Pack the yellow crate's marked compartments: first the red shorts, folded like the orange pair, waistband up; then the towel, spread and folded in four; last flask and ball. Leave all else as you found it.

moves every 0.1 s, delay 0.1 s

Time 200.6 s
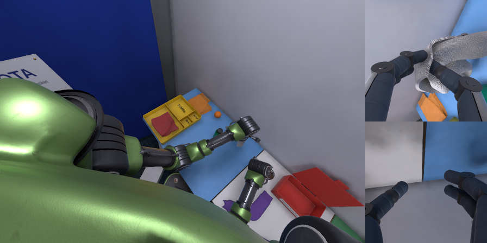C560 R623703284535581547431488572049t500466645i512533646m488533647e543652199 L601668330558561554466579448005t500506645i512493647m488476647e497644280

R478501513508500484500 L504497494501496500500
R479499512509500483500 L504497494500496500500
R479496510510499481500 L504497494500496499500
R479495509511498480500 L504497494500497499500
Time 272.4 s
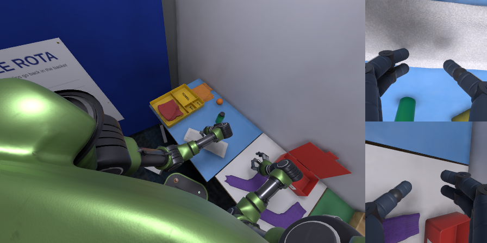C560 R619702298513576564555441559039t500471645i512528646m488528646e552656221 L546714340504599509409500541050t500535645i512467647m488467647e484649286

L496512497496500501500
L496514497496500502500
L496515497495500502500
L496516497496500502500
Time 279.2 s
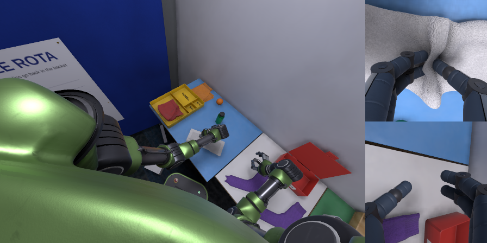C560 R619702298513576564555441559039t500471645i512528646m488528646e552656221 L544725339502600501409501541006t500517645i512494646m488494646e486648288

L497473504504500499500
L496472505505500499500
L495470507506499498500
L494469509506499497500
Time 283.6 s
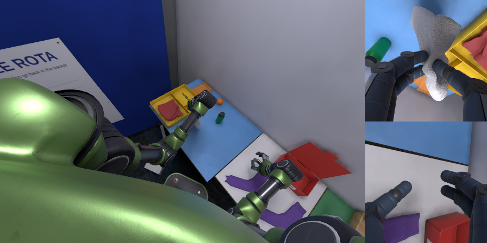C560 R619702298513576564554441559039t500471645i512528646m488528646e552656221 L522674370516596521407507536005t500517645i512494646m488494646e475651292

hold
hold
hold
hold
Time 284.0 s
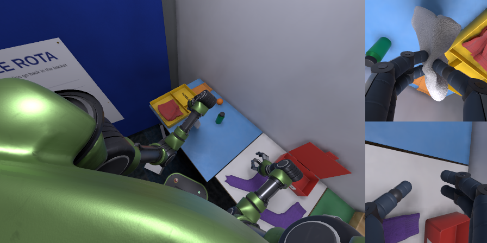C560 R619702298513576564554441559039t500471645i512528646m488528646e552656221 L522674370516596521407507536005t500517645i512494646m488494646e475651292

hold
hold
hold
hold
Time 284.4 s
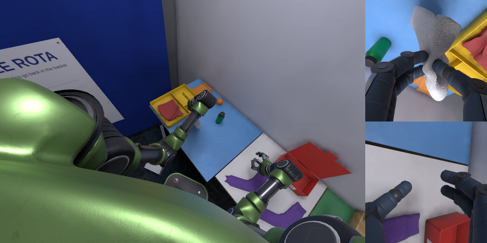C560 R619702298513576564554441559039t500471645i512528646m488528646e552656221 L522674370516596521407507536005t500517645i512494646m488494646e475651292

hold
hold
hold
hold
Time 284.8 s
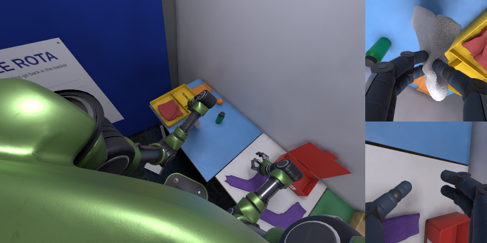C560 R619702298513576564554441559039t500471645i512528646m488528646e552656221 L522674370516596521407507536005t500517645i512494646m488494646e475651292

hold
hold
hold
B507501500
B519503500
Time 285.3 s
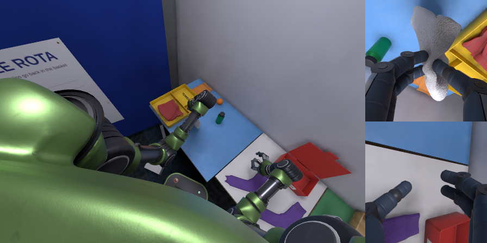C560 R619702298513576564554441559039t500471645i512528646m488528646e552656221 L522674370516596521407507536005t500517645i512494646m488494646e475651292

B532504500
B542506500
B549507500
B551507500
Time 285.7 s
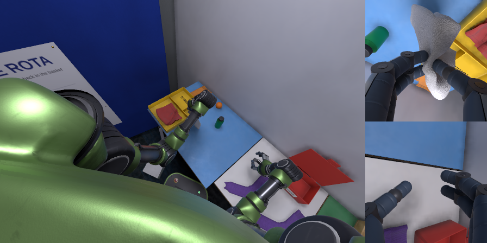C560 R621704300514576564555441559039t500471645i512528646m488528646e553658221 L524675372516596522407507537005t500517645i512494646m488494646e477653292

B548507500
B542506500
B533505500
B521503500
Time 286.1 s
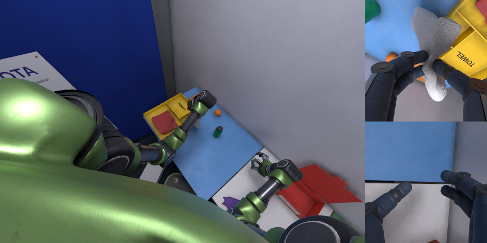C561 R621702295514576563555441559039t500471645i512528646m488528646e553656216 L524674367516596521407507537005t500517645i512494646m488494646e476651287

hold
L499498497
hold
hold
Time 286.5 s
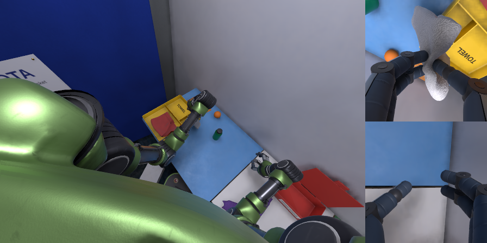C560 R618704299514576564555441559039t500471645i512528646m488528646e551658222 L522676371516596521407507537005t500517645i512494646m488494646e475653293

hold
hold
hold
hold
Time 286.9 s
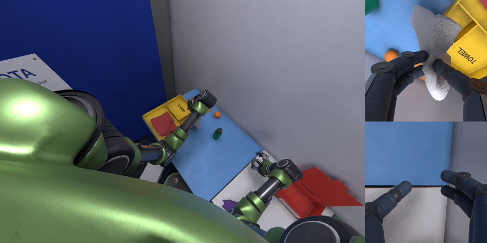C560 R621701292514576563556441559039t500471645i512528646m488528646e553654216 L526672365516596521408507538005t500517645i512494646m488494646e478649288

hold
hold
hold
hold
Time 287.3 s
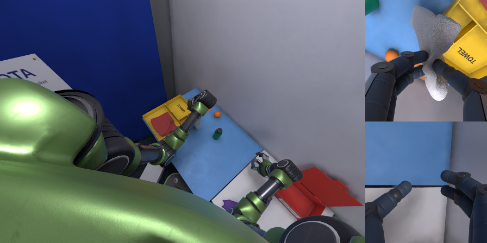C560 R621700291514576563556441558039t500471645i512528646m488528646e553654216 L525672364516596521408507538005t500517645i512494646m488494646e478649288

hold
hold
hold
hold
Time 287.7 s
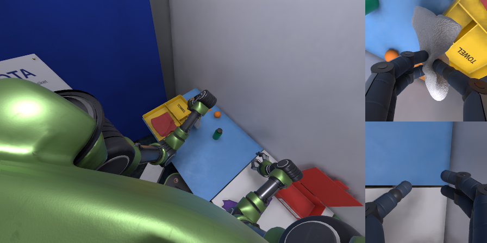C560 R621700291514576563556441558039t500471645i512528646m488528646e553654215 L525672364516596521408507538005t500517645i512494646m488494646e477649287

hold
hold
hold
hold
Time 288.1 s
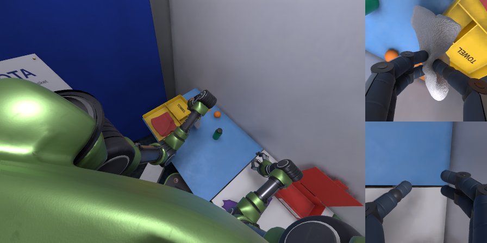C560 R621700291514576563556441558039t500471645i512528646m488528646e553654216 L525672364516596521408507538005t500517645i512494646m488494646e478649288

hold
hold
hold
hold
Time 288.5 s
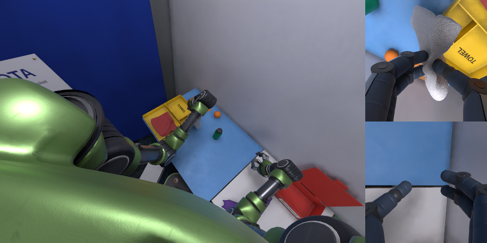C560 R621700291514576563556441558039t500471645i512528646m488528646e553654215 L525672364516596521408507538005t500517645i512494646m488494646e477649288

hold
hold
hold
hold
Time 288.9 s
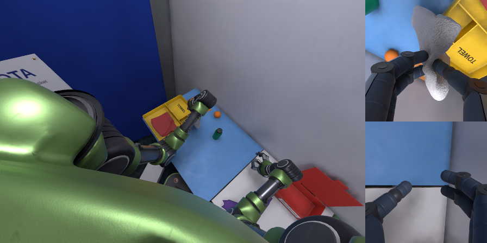C560 R621700291514576563556441558039t500471645i512528646m488528646e553654215 L525672364516596521408507538005t500517645i512494646m488494646e477649288

hold
hold
hold
hold
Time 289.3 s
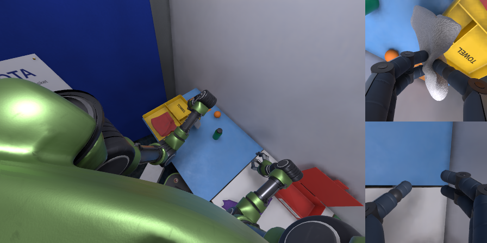C560 R621700291514576563556441558039t500471645i512528646m488528646e553654215 L525672364516596521408507538005t500517645i512494646m488494646e477649288

hold
hold
hold
hold
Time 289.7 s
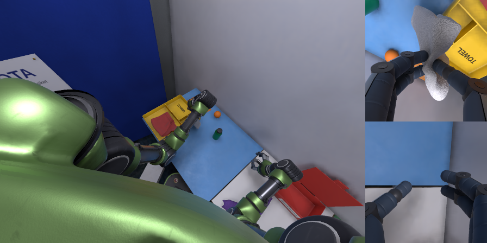C560 R621700291514576563556441558039t500471645i512528646m488528646e553654215 L525672364516596521408507538005t500517645i512494646m488494646e477649288

hold
L495499504500501501500
L492498509500502502500
L488498515500503504500
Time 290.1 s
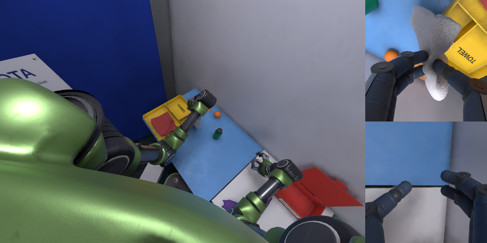C560 R621700291514576563556441558039t500471645i512528646m488528646e553654215 L525672365516597521408507538005t500517645i512494646m488494646e477649288

L486498519500504505500
L483498522500505506500
L482498525500505506500
L480498527500505506500
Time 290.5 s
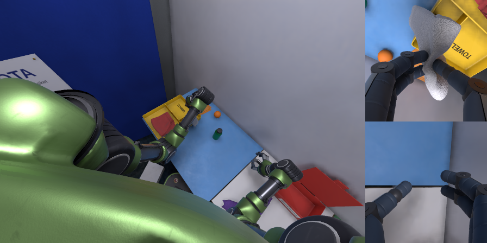C560 R621700291514576563556441558039t500471645i512528646m488528646e553654215 L521672371511597520409502542005t500517645i512494646m488494646e478648290

L479498529500506507500
L478498530500506507500
L477498532500507508500
L476498534501507508500
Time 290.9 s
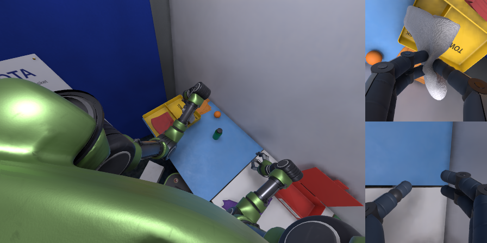C560 R621700291514576563556441558039t500471645i512528646m488528646e553654215 L515671380506598519412496548005t500517645i512494646m488495646e478647295

L475499535501507509500
L475499536501507509500
L475499536500507509500
L474498537500507509500
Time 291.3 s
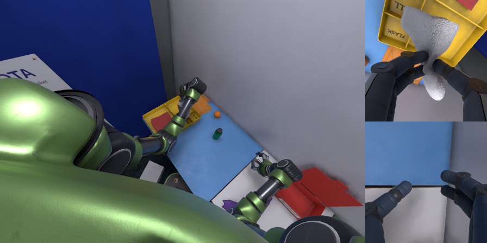C560 R621700291514576563556441558039t500471645i512528646m488528646e553654215 L507671392498598519417488554005t500517645i512495646m488495646e479644300

L474499538500508509500
L474499538502508509500
L474500538503507509500
L474500538505507508500
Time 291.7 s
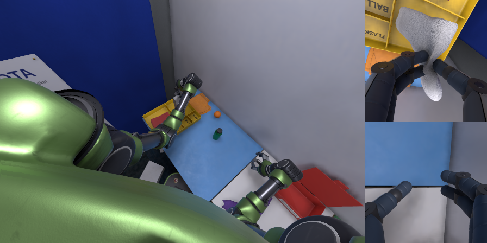C560 R621700291514576563556441558039t500471645i512528646m488528646e553654215 L499671404490597520423480561005t500517645i512495646m488495646e479641307

L474501537505507508500
L475501536505507508500
L475502536505506508500
L476502535505506508500
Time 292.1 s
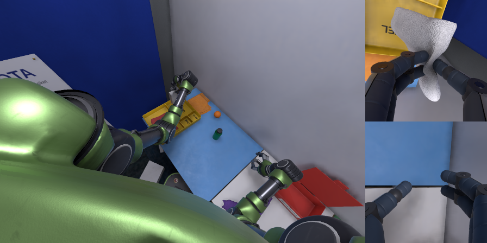C560 R621700291514576563556441558039t500471645i512528646m488528646e553654215 L491672416483595525430470565005t500516645i512495645m488495645e478639312

L477502534505506508500
L478503532505506508500
L479503531505506507500
L480503529505505507500
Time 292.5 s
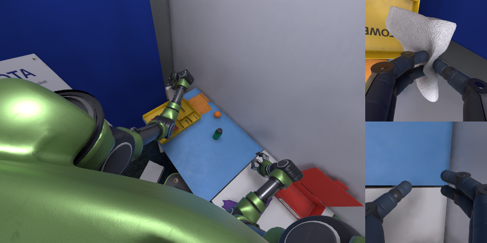C560 R621700291514576563556441558039t500471645i512528646m488528646e553654215 L484673427477592531437461568005t500516645i512495645m488495645e477636317

L481502527505505506500
L483503525504505506500
L484503523504505505500
L486502521503504504500
